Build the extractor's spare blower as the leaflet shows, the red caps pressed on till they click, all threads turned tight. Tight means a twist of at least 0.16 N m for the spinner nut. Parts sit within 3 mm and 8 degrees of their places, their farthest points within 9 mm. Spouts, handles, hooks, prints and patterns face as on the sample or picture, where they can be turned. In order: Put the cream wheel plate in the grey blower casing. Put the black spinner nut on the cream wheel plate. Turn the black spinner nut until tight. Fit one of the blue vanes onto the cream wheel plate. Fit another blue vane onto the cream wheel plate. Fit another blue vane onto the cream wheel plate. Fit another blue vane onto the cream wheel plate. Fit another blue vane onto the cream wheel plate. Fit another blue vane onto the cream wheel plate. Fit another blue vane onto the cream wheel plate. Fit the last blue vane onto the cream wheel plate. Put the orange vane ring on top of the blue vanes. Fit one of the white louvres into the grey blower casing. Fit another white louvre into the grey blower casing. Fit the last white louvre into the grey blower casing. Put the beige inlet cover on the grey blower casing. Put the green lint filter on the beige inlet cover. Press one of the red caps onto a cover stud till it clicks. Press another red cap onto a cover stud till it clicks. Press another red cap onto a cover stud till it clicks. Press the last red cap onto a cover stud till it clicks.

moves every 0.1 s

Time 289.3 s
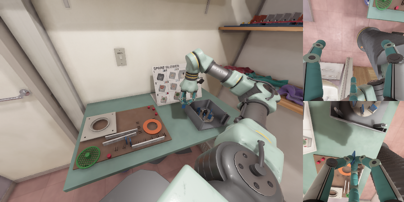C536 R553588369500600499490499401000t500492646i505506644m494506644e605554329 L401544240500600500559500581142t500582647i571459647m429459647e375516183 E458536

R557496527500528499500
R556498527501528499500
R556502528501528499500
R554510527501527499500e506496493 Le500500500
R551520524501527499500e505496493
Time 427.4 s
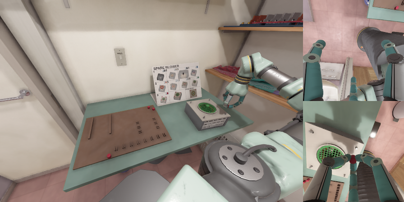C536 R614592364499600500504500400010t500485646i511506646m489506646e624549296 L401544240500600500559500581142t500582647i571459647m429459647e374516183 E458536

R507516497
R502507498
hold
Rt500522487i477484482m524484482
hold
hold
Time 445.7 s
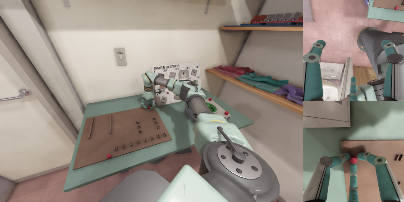C536 R497624403500600500477500403024t500480647i518510646m482510647e550564357 L402544240500600500559500581142t500582647i571459647m429459647e375516183 E458536

Rt500505500i496498500m505497500
Rt500505500i496498500m505497500
Rt500505500i496498500m505497500
Rt500501500i496498500m501499500
Rt500508496i491494495m511494494
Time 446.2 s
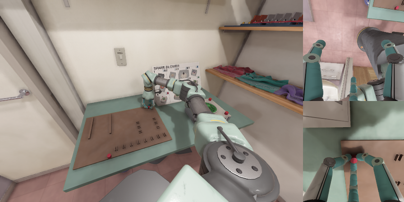C536 R497624404500600500477500403015t500485647i514508647m487508648e550564357 L402544240500600500559500581142t500582647i571459647m429459647e375516183 E458536

Rt500516491i481489487m521488486
Rt500523486i474485480m528484478
Rt500521487m527484479
Ri476487483
Ri476488483
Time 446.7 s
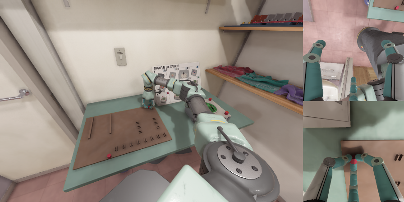C536 R497624404500600500477500403011t500487646i512506645m488507646e551564357 L402544240500600500559500581142t500582647i571459647m429459647e375516183 E458536

hold
hold
R501486498
R504472497
R514459492
R525456484
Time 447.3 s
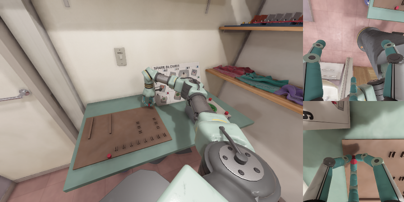C536 R499617403500600500478500403011t500487646i512506645m488507646e553560357 L402544240500600499559500581142t500582647i571459647m429459647e375516182 E458536

R537460478
R545467473
R550475471
R552480470i475489484
R552483470
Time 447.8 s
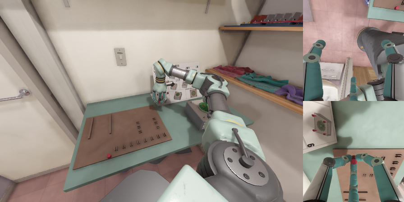C536 R518603392500600501477501403011t500488645i512506645m488507646e575554351 L402544240500600500559500581142t500582647i571459647m429459647e375516183 E458536

R552484469
R552485469
R553485469
R553485469
R553484469
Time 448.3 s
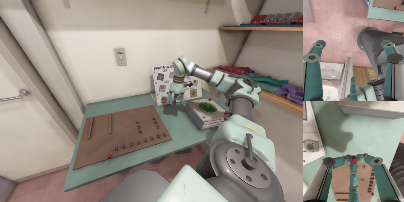C536 R542596378500600500477500403011t500488645i512507645m488507646e597553337 L401544240500600500559500581142t500582647i571459647m429459647e375516183 E458536

R552485469
R552485469
R552485469
R552487469
R552493469
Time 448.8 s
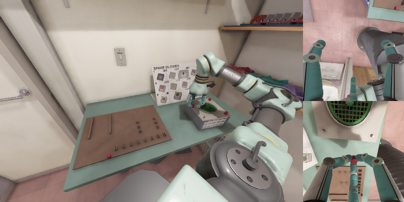C536 R565590364500600500477500403011t500488645i512507645m488507646e613554318 L401544240500600500559500581142t500582647i571459647m429459647e375516183 E458536

R549500471
R536511478
R520519487
R506517495
hold
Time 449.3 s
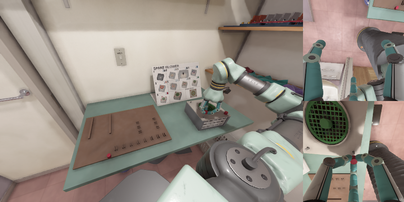C536 R579595356500600500478500403011t500488645i512507645m488507646e621556304 L401544240500600500559500581142t500582647i571459647m429459647e374516184 E458536

R500501499500500500500
Rt500519489i475489483m527483479
hold
hold
hold
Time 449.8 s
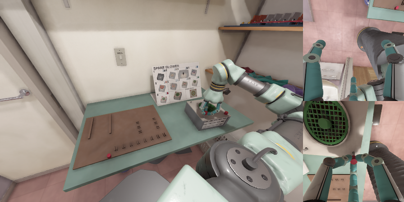C536 R579596356500600500478500403011t500488645i512507645m488507646e622556303 L401544240500600500559500581142t500582647i571459647m429459647e374516183 E458536

hold
R500504499
R500509498
R500513498
R500512498
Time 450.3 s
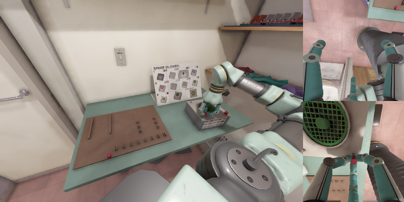C536 R579598356500600500478500403011t500488645i512507645m488507646e622557303 L401544240500600500559500581142t500582647i571459647m429459647e375516183 E458536

R500508498
hold
hold
hold
R500504499
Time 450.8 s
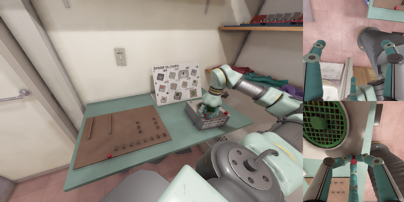C536 R579602356500600500478500403011t500488645i512507645m488507646e622558302 L401544240500600500559500581142t500582647i571459647m429459647e374516183 E458536

R500509499
R500513499
R500512498
R500511499
R500510499t500520488i476486483m527485480
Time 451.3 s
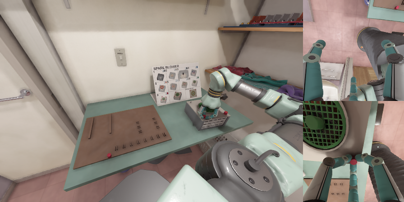C536 R579604357500600501477501403010t500487645i512506644m488506645e623559303 L401544240500600500559500581142t500582647i571459647m429459647e375516184 E458536

hold
hold
hold
hold
hold
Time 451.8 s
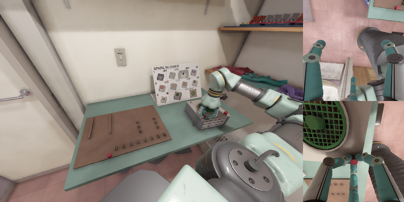C536 R579604357500600501477501403010t500488645i513505645m489507645e623559303 L401544240500600500559500581142t500582647i571459647m429459647e375516184 E458536

R500504499t500512494i484492491m516490490
R500500499t500502499i497499499m503498499
R500499499t500499500i500501500m499500500
R500497499t500498500i501501500m498501500
R500485498t500497500i502501500m497501500
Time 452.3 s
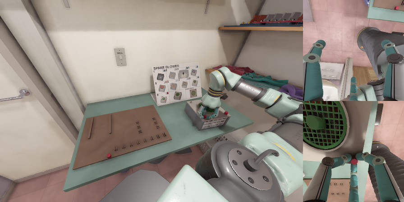C536 R579604356500600500477500403015t500486645i515506645m487509646e622558302 L401544240500600499559500581142t500582647i571459647m429459647e374516183 E458536

R496472497500499500500t500494500i504503500m495502500
R479468491500495500500t500493500i505504500m494503500e493493513
R461475485500490500500t500494501i503504501m495502501e489497523
R447488480500486500500
R442498478500485500500
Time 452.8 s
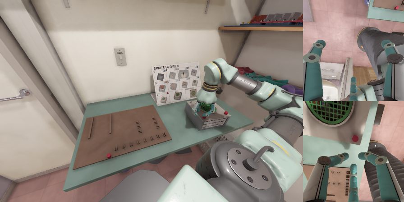C536 R565594351500600500490500401029t500478646i520511646m481511646e619556309 L401544240500600500559500581142t500582647i571459647m429459647e375516183 E458536

R441504477500485500500
R441506477500485501500
R441507477500486501500
R441508477499486501500
R440508477499486501500
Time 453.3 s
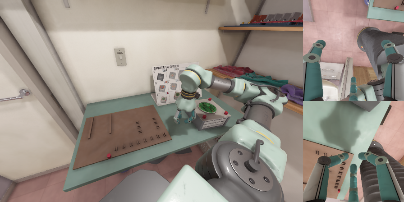C536 R538598342500600500513500401029t500477646i520511646m481511646e607554327 L401544240500600500559500581142t500582647i571459647m429459647e375516183 E458536

R440507478500485501500
R441507478500485501500e443490544
R441507477500485501500
R441507477500486500500
R441507477500485500500
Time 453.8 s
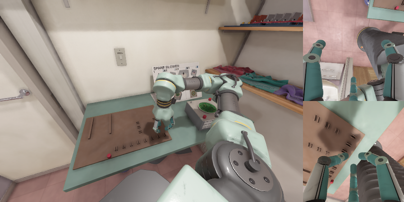C536 R512602332501600500535500406029t500477646i520511646m481511646e582551347 L401544240500600500559500581142t500582647i571459647m429459647e375516183 E458536

R441507478500485501500
R441507478499485501500
R441508478499486501500
R442508478500486501500
R442508477500486501500
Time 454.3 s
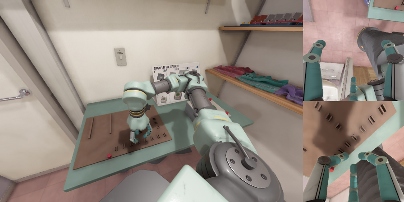C536 R485605323500600500556500417029t500477646i520511646m481511646e548551358 L402544240500600500559500581142t500582647i571459647m429459647e375516183 E458536

R442507477500485501500
R442508478500485500500
R442509478500485500500
R444513479500486501500
R448518481500486501500
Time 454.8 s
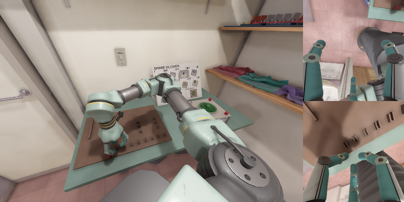C536 R461610315501600500572499430029t500477646i520511646m481511646e517553356 L402544240500600500559500581142t500582647i571459647m429459647e375516183 E458536

R462522486500489501500
R477523491500492501500
R491516496
hold
hold
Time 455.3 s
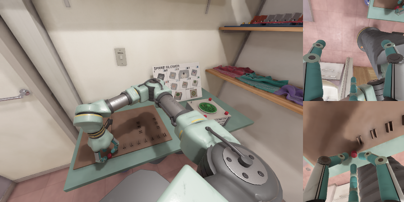C536 R450618311500600500579500439029t500477646i520511646m481511646e506558353 L402544240500600500559500581142t500582647i571459647m429459647e375516183 E458536

hold
R501499499
hold
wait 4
R502499501
hold
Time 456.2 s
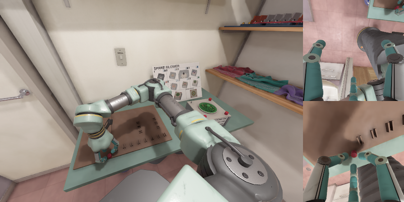C536 R450618311500600500579500439029t500477646i520511646m481511646e506558353 L402544240500600500559500581142t500582647i571459647m429459647e375516183 E458536

hold
hold
R502506501
R503513501
R503517501
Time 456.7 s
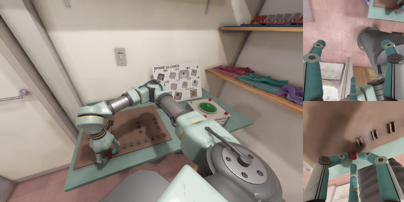C536 R450621311500600500579500439029t500477646i520511646m481511646e507559353 L402544240500600500559500581142t500582647i571459647m429459647e375516183 E458536

R502514500
R502508500
hold
hold
hold
Rt500504500i496498500m504498500
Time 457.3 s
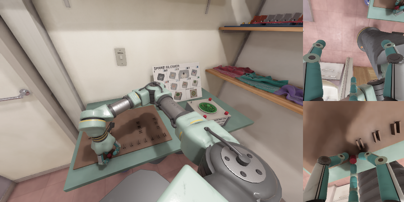C536 R450624311500600500579500439029t500477646i520511646m481511647e507562353 L402544240500600500559500581142t500582647i571459647m429459647e375516183 E458536

hold
Rt500505500i496498500m504498500
Rt500505500i496498500m504497500
Rt500504500i496498500m504497500
Rt500505500i496498500m504497500
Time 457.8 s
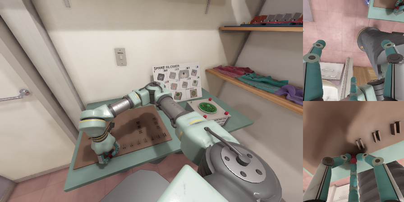C536 R450624311500600500579500439016t500484647i514508647m486508647e507562353 L402544240500600500559500581142t500582647i571459647m429459647e375516183 E458536

Rt500499500i496498500m501500500
Rt500504498i495497497m506497497
Rt500512494i485491491m516491490
Rt500517491i481489487m521488486
hold
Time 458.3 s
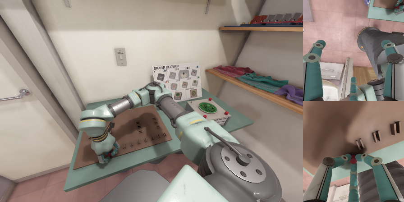C536 R450624311500600500579500439011t500486646i512507646m488508646e507562353 L402544240500600500559500581142t500582647i571459647m429459647e375516183 E458536

Rt500515492i483490489m518488488
hold
hold
R501485500
R504472502
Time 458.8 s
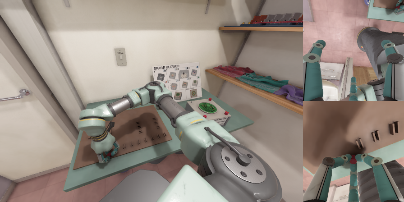C536 R450622311500600500579500439011t500486646i512507645m488507646e507561353 L402544240500600500559500581142t500582647i571459647m429459647e375516183 E458536

R516462510
R531463519
R544470528
R550478533
R553485535
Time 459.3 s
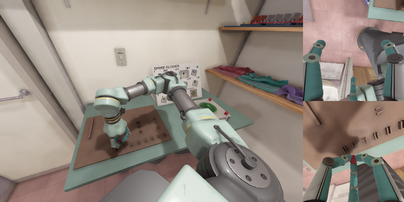C536 R466609322500600500579500439011t500486646i512507645m488507646e524551357 L402544240500600500559500581142t500582647i571459647m429459647e375516183 E458536

R553487535m517487489
R553488535
R553488535
R553488535
R553488534501500499500
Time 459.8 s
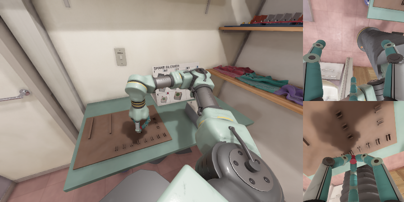C536 R490604338499600499579500439011t500486646i511507645m488507646e555548357 L402544240500600500559500581142t500582647i571459647m429459647e375516183 E458536

R553488534
R553488534
R553488535
R552488535
R552488535
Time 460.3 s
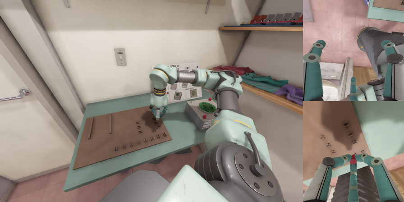C536 R513599353500600500579500439011t500486646i511507645m488507646e581548347 L402544240500600500559500581142t500582647i571459647m429459647e375516183 E458536

R552488534t500516491i482489488m518487487
R553488534
R553488534t500518490i480487486m521485485
R552488534t500520488i478486484m523484483
R552488534t500521488i477485483m524483482
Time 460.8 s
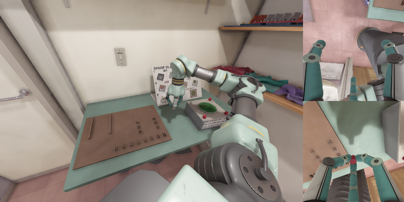C536 R537594369499600499579500438011t500486646i511507645m488507646e596551337 L401544240500600500559500581142t500582647i571459647m429459647e375516183 E458536

R552488534
R552488534
R552488534
R552489533
R551495533
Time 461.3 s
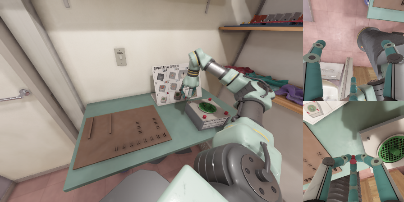C536 R561589385499600500579500438011t500486646i511507645m488507646e602553332 L401544240500600500559500581142t500582647i571459647m429459647e375516183 E458536

R548504530
R534514522
R519520511
R506515503
R501507499
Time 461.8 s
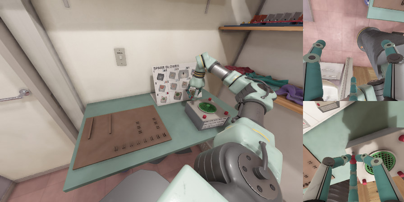C536 R572596392499600500579500439011t500486646i511507645m488507646e603554331 L401544240500600499559500581142t500582647i571459647m429459647e374516183 E458536

hold
hold
hold
R500498499
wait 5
R499498498t500522487i478484483m523483482
R499497497
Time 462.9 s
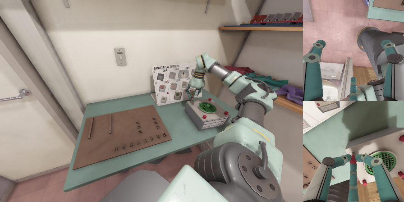C536 R572596392500600500579500439011t500486646i511507645m488507646e603554331 L401544240500600500559500581142t500582647i571459647m429459647e375516183 E458536

hold
Rt500520489i480486486m521484485
Rt500515492i486489491m516487490
hold
R500499499t500516491m516486489
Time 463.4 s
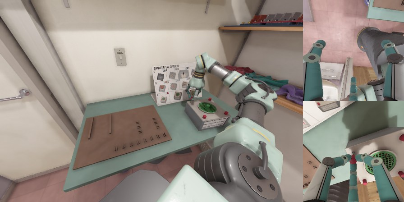C536 R572596392500600500579500439011t500486646i511507645m488507646e603554331 L401544240500600500559500581142t500582647i571459647m429459647e375516183 E458536

R500504499
R500509498
R501513498
R501513498
R500509498
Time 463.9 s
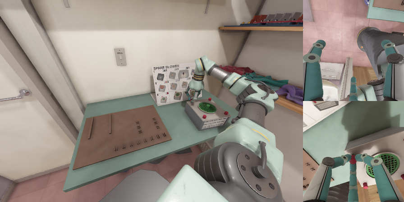C536 R572600392500600500579500439011t500486646i511506645m487506646e604555330 L401544240500600500559500581142t500582647i571459647m429459647e375516183 E458536

hold
hold
hold
R500502498
R500505498
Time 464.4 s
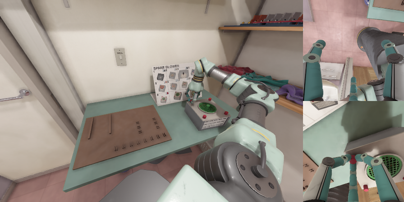C536 R572602392500600500579500439011t500486646i511506645m488506646e604555330 L401544240500600500559500581142t500582647i571459647m429459647e375516183 E458536

R500508498
R500509499
R500510498499500500500t499517490i485487489m517486488
R500513499t499519489i482486487m519485486
Rt500520489i477487483m524487483
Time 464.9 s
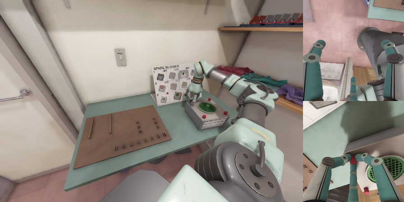C536 R572604393499600500579501439011t500486645i512507645m489506645e604556331 L401544240500600500559500581142t500582647i571459647m429459647e375516184 E458536

R500511499t500520489i475486482m525486482
Rt500520489
hold
hold
hold
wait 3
